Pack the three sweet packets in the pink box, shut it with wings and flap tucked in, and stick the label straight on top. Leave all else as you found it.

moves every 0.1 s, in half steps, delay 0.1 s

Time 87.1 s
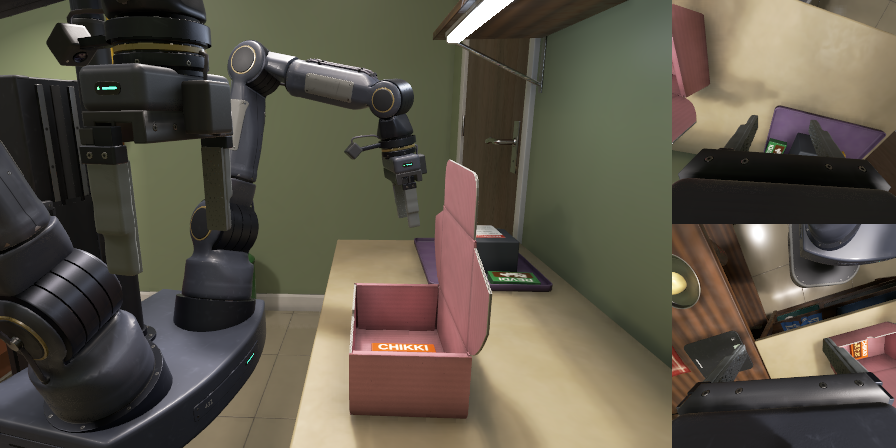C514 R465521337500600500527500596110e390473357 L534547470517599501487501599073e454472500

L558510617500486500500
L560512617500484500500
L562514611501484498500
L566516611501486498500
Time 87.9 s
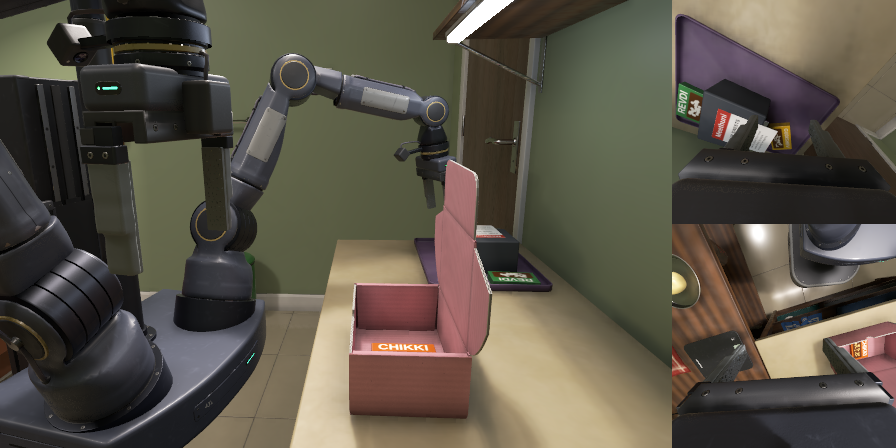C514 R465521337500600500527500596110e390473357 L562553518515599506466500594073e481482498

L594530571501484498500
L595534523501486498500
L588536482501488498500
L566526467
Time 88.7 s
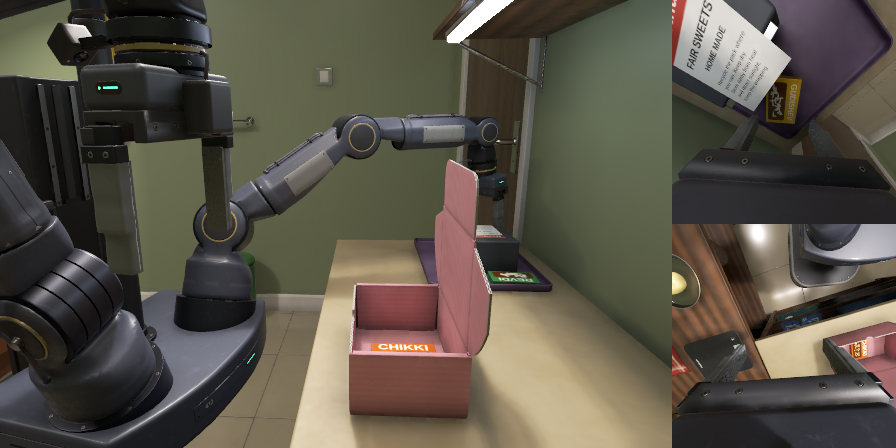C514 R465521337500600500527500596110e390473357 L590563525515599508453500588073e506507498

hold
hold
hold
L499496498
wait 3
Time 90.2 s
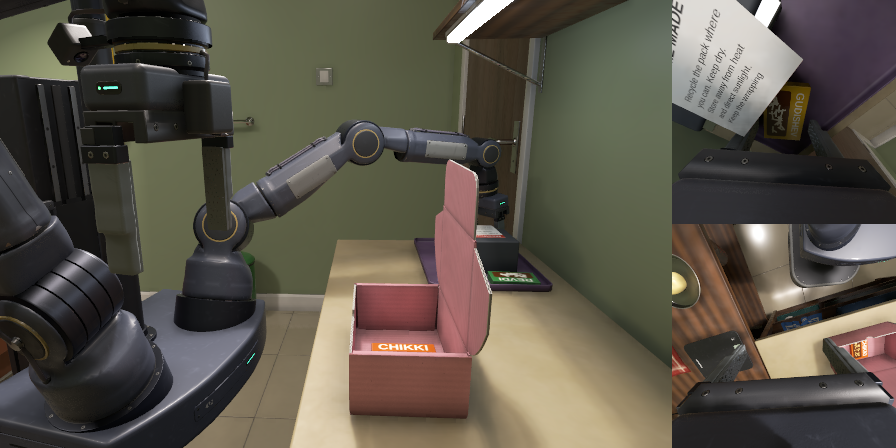C514 R465521337500600500527500596110e390473357 L592577525515599508453500588070e508510498

L499506502
L498500501500500500497
hold
L498496499501500498497
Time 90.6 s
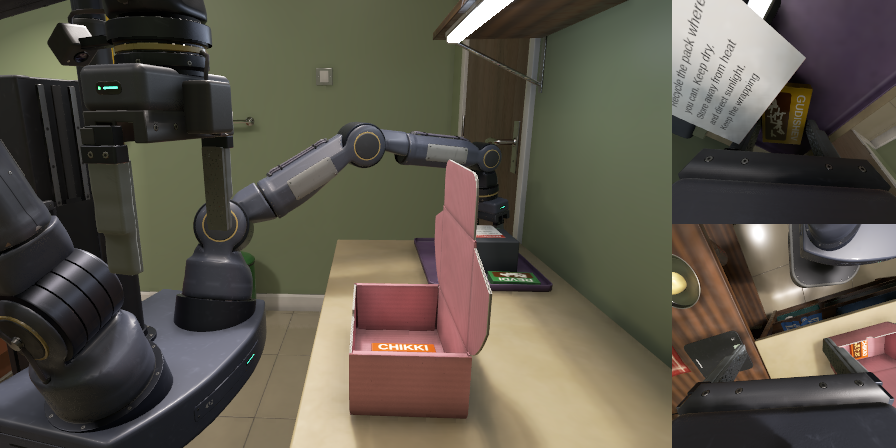C514 R465521337500600500527500596110e390473357 L592578525515599508453500588065e508511498

hold
L498498499500500500497
hold
L498498499500500500497
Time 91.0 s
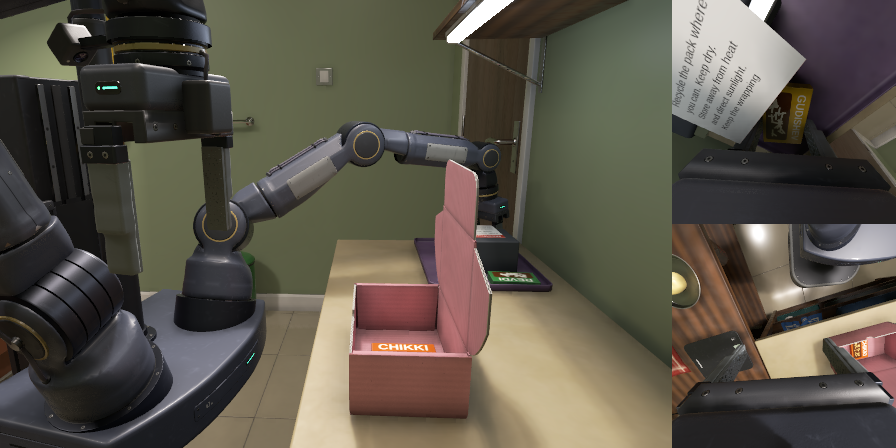C514 R465521337500600500527500596110e390473357 L592578525515599508453500588059e508511498

hold
L498498499500500500497
L498498499
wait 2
L498490499
L498480499
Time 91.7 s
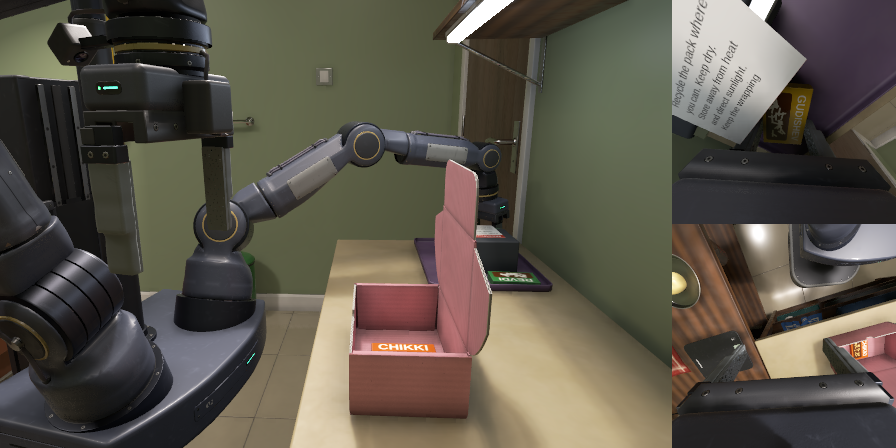C514 R465521337500600500527500596110e390473357 L592578525515599508453500588057e508510498

L496460501
L486446504500502500500
L452452524500514500500
L416466545500526500500
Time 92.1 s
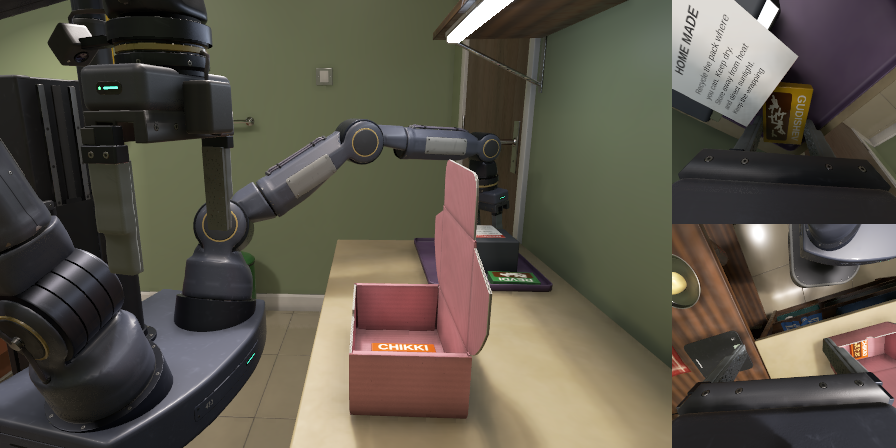C514 R465521337499600500527500596110e390473357 L590570526515599508455500589057e504504499

L392470544500532500500
L385472523500532500500
L387470486500526500500
L388466455500520500500
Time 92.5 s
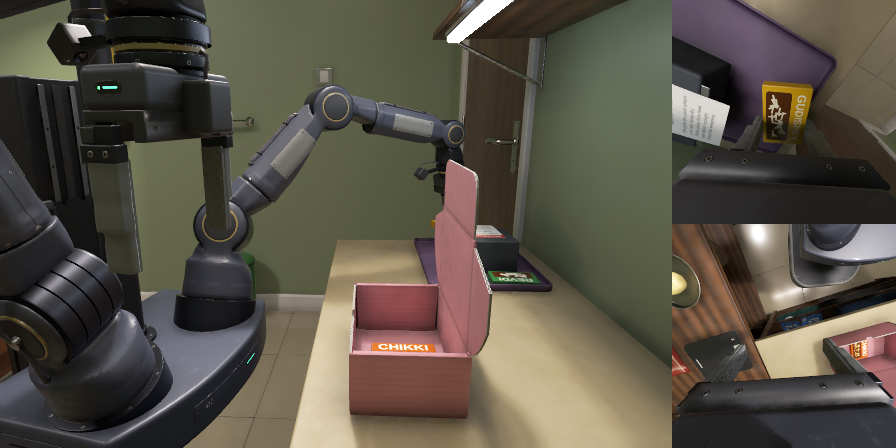C514 R465521337499600500527500596110e390473357 L567564533517598504476500597057e483485504

L397462433500514500500
L405464425499510502500
L409464418499508502500
L415466413499506502500
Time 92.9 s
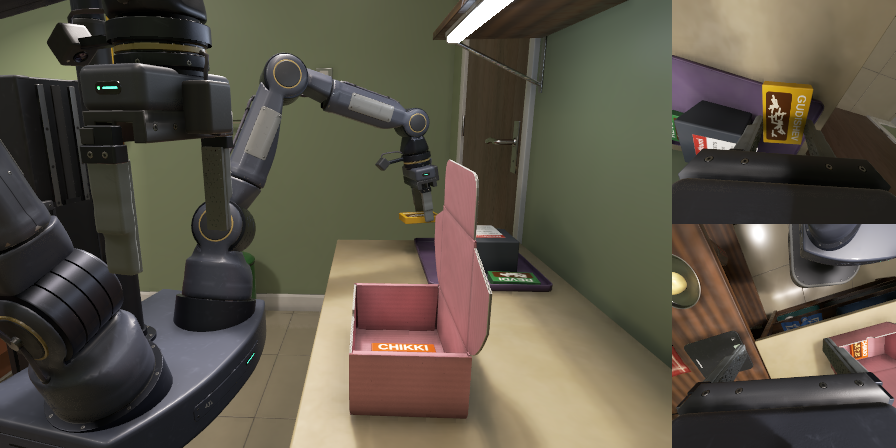C514 R465521337499600500527500596110e390473357 L546556518518598503486500599057e459474503

L421468406499506502500
L429472400499506502500
L437476393499504502500
L447480387499504502500
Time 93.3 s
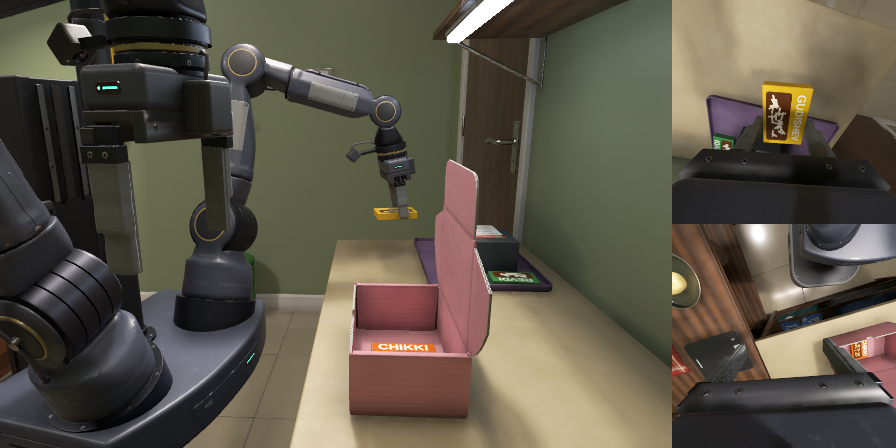C514 R465521337499600500527500596110e390473357 L528550495518598502492500600057e443472506

L456484385499506502500
L463490381499506502500
L471494375499504502500
L479498377499504502500
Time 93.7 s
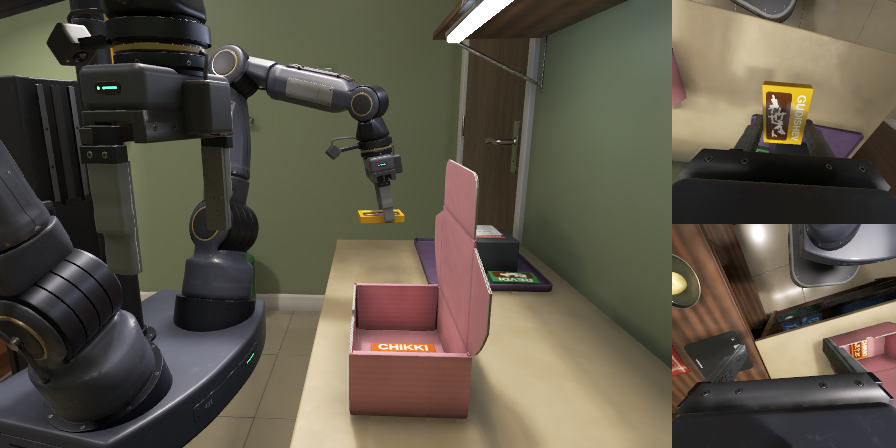C514 R465521337500600500527500596110e390473357 L521547473518598501496499600057e444472506

L488502376498506499500
L493504373498506499500
L497506372
L501510373500504500500
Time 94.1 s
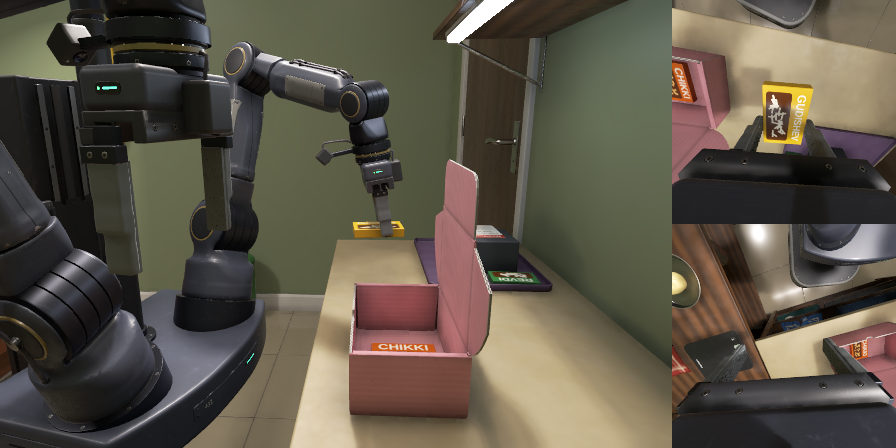C514 R465521337500600500527500596110e390473357 L518548446517598501499499600057e456472497

L504512376500506500500
L504510376498506499500
L504510376498504499500
L504510376498504499500
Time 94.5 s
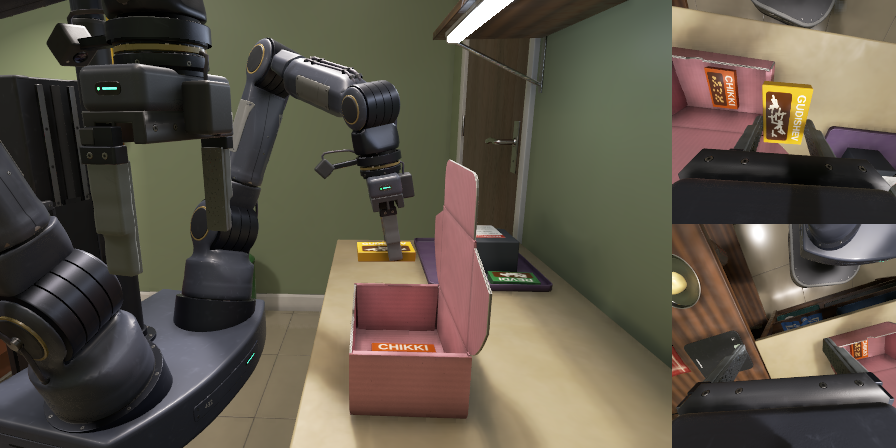C514 R465521337500600500527500596110e390473357 L519551419517598500503499600057e470474480

L505510387498504499500
L503508401498504499500
L502506428
L502502457498502499500
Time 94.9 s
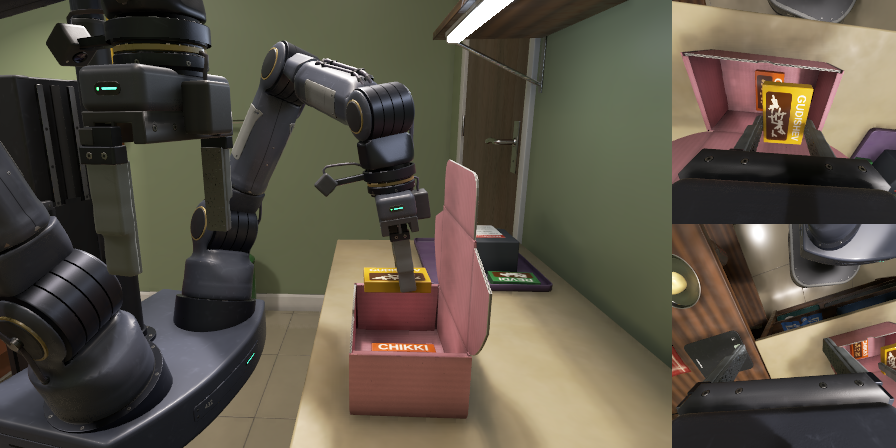C514 R465521337500600500527500596110e390473357 L520553395517599500505499600057e477478463

L501500482
hold
hold
hold
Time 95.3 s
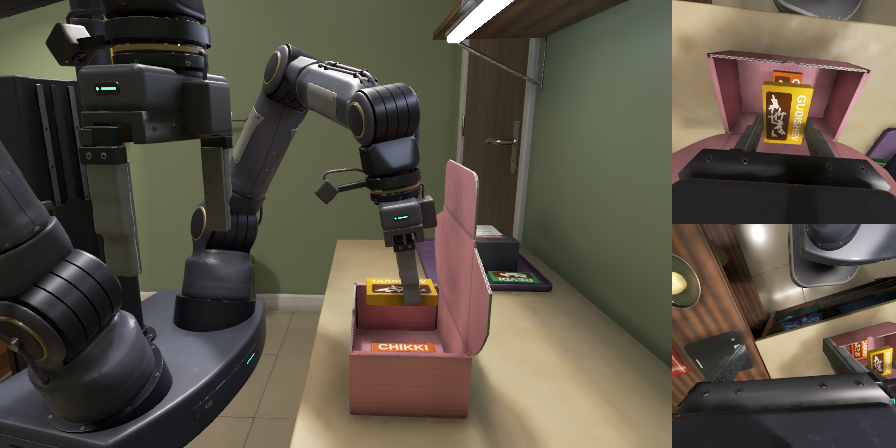C514 R465521337500600500527500596110e390473357 L521553391517599499506500600057e477479461

hold
L499498504
L500498506
hold
hold
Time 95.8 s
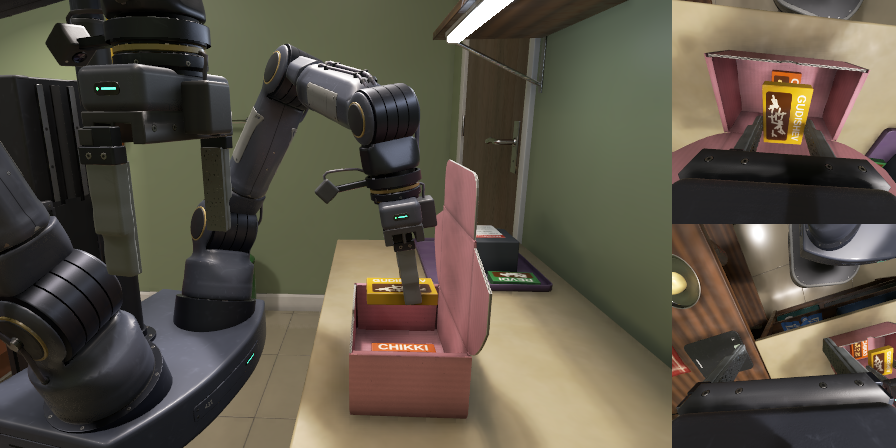C514 R465521337500600500527500596110e390473357 L521553392517599499506500600057e477479462

hold
L502512501
L506532502
L508558502
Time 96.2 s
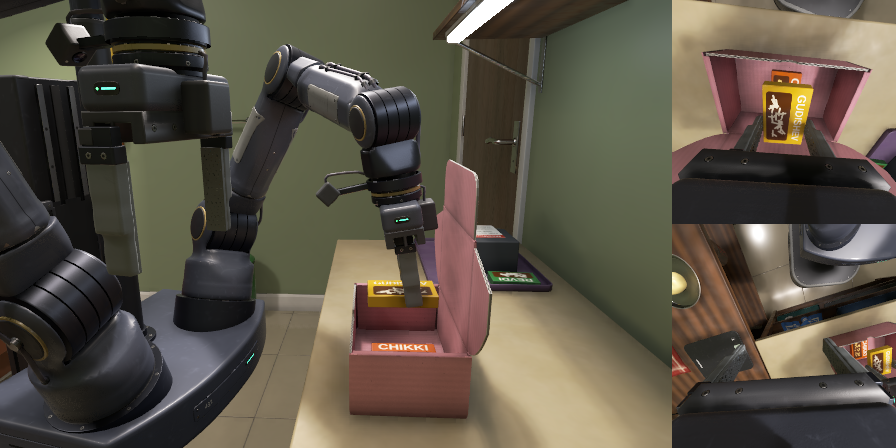C514 R465521337500600500527500596110e390473357 L522557392517599499506500600057e478480461

L506574502
L504572501
L501556502
L499538504
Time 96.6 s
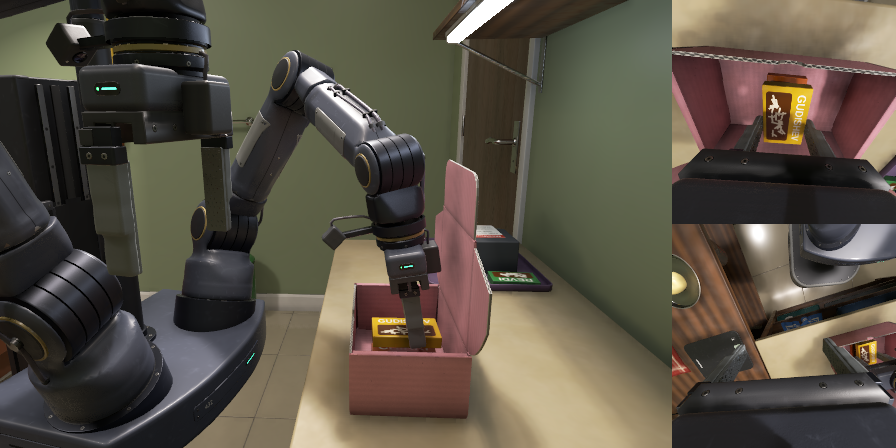C514 R465521337500600500527500596110e390473357 L523572392517599499506500600057e482483457

L498520501500502500513
hold
hold
hold
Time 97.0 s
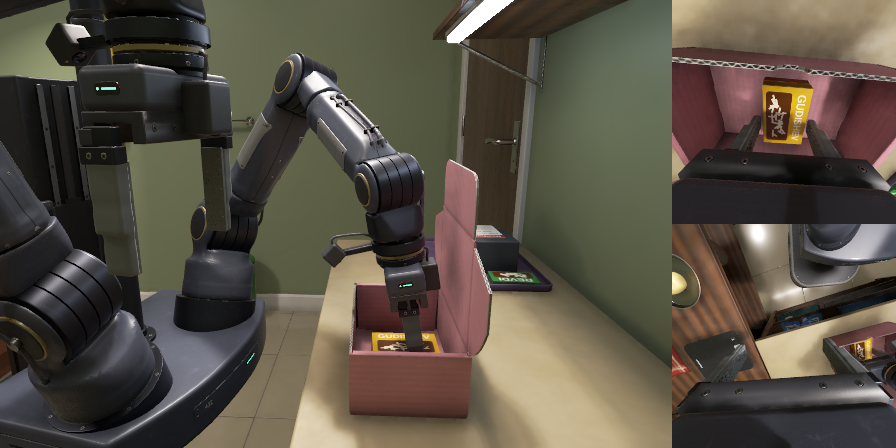C514 R465521337500600500527500596110e390473357 L523574392517599499507500600070e482483457

hold
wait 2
L498488501
L497474503
L493450502
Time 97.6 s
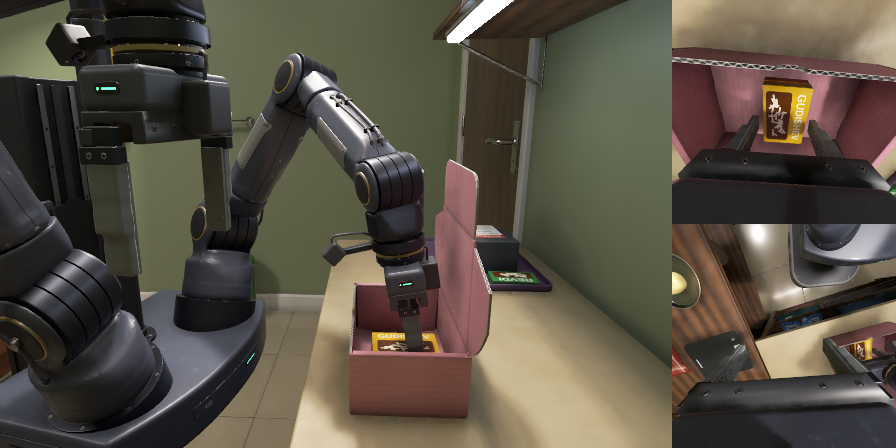C514 R465521337500600500527500596110e390473357 L523573392517599499507500600070e482483457

L492432506500498500528
L489420524501496498500
L490424549500492500500
L489446582500486500500
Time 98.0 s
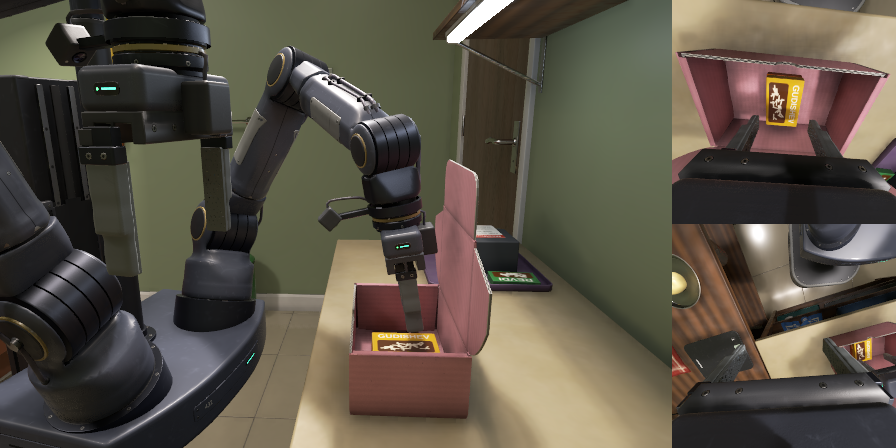C514 R465521337500600500527500596110e390473357 L521558395518598499505500600075e476478464

L493470612500482500500
L491484624500480500500
L493488625502478501500
L497490626502476501500
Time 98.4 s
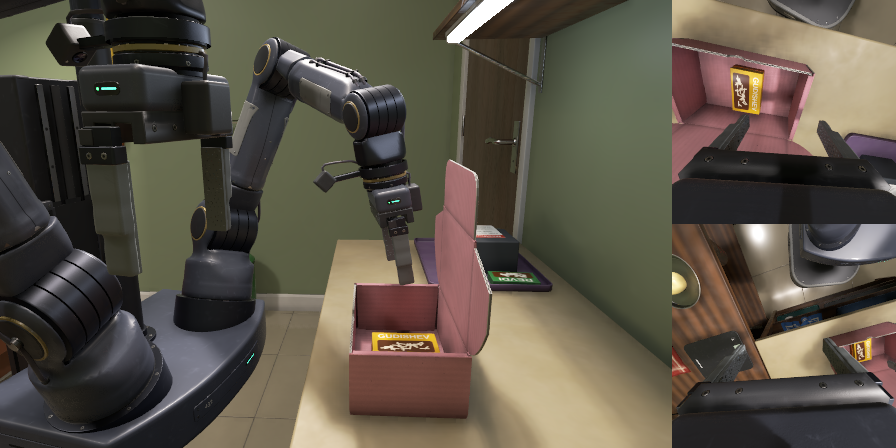C514 R465521337500600500527500596110e390473357 L519552418518598501491500600098e466472483

L504492624500472500500
L519496622500466500500
L538502615502462501500
L561512599502456501500
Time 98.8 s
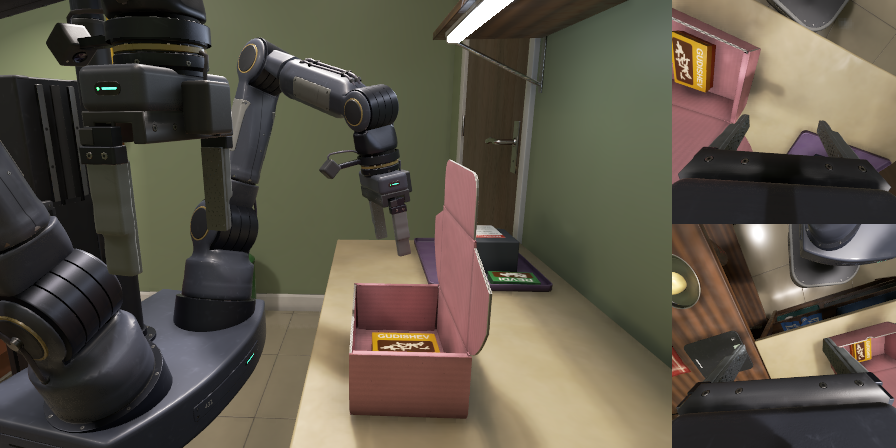C514 R465521337500600500527500596110e390473357 L523551447516598506466500594098e458472495

L581522581500450500500
L599528562500446500500
L606530543500446500500
L610528530502444501500
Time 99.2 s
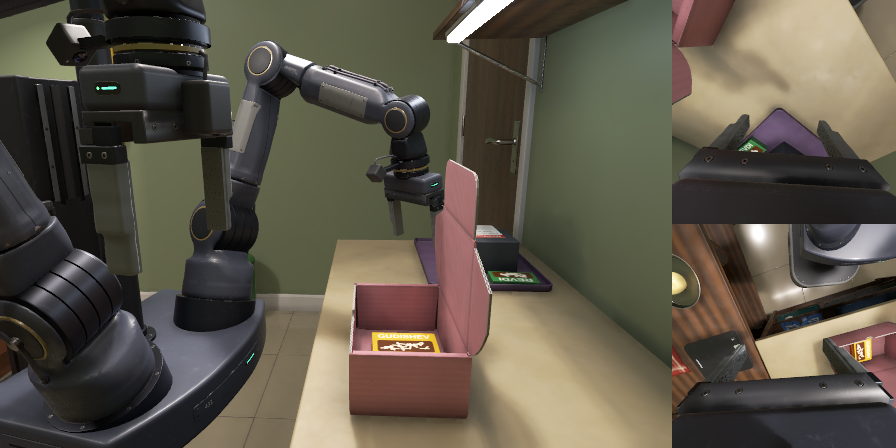C514 R465521337500600500527500596110e390473357 L541556461513599511436500577098e470475489

L615524520501444498500
L616520510501444498500
L615516504501444498500
L611514498501448498500
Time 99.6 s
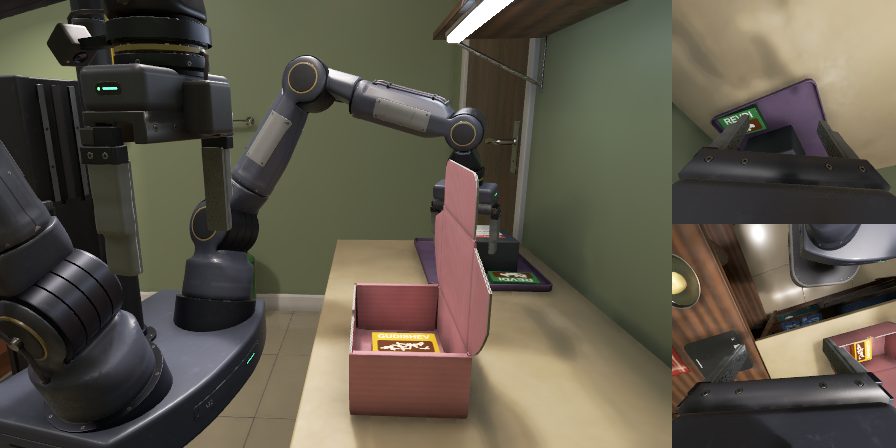C514 R465521337500600500527500596110e390473357 L566561465506599516410499543098e492487477

L595510496501456498500
L568506495501468498500
L541504495501480498500
L517500499
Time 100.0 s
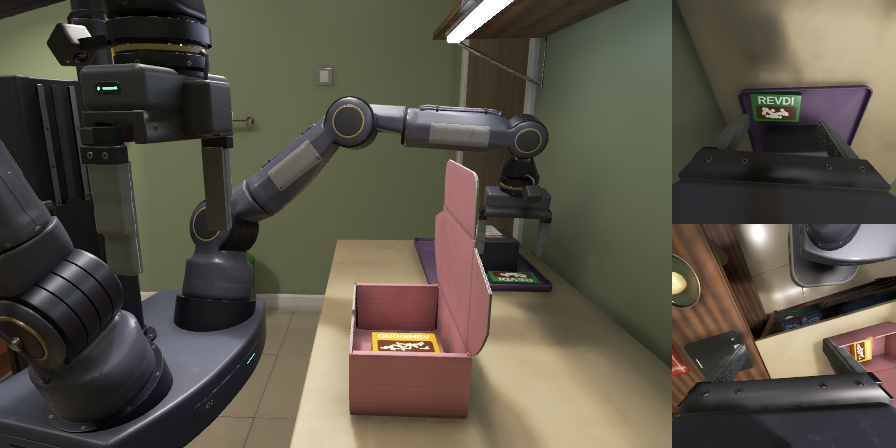C514 R465521337500600500527500596110e390473357 L584563464502598518401499514098e506503469

hold
hold
hold
hold
L498498499
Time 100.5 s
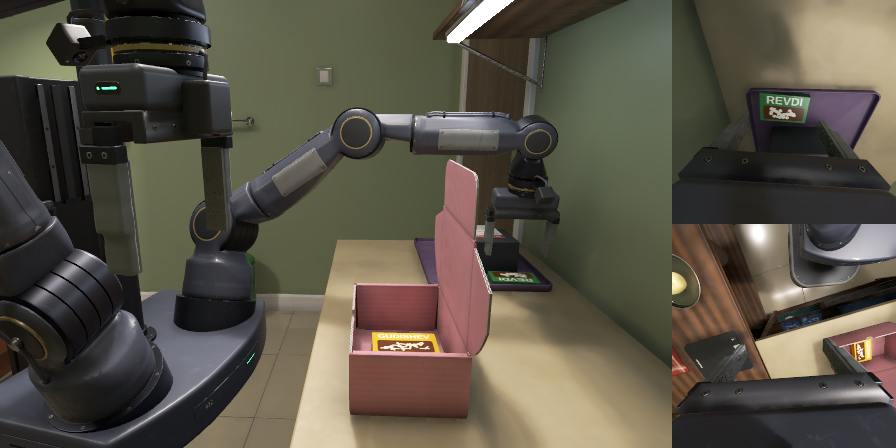C514 R465521337500600500527500596110e390473357 L585563464502598518401500514098e507504469

L499496498
hold
hold
hold
L499510504500498500500
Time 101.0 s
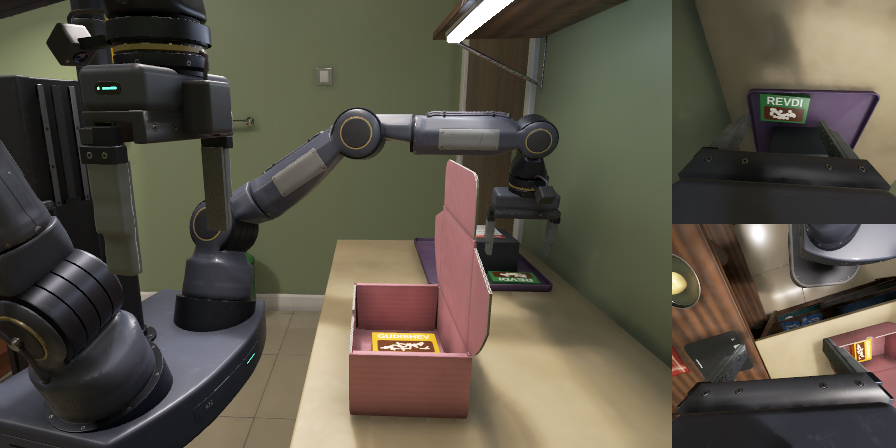C514 R465521337500600500527500596110e390473357 L585563463502598518401500514098e507504469

L498522506500496500500
L498540508498494499500
L498552508498492499500
L498550508
